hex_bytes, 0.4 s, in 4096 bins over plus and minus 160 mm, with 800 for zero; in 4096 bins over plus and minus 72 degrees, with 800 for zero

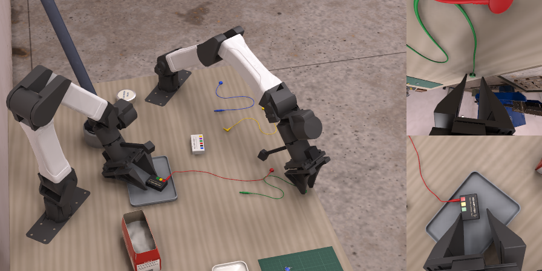R -144 1292 1278, 44 87 -22, -45 0 -89, 51. L 274 1297 1258, 44 79 -43, 71 -2 70, 30. Camera 1311, 0 66 75, 100 0 0

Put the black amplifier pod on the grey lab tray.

8308007AA8008008005177F78047C57FD808800991
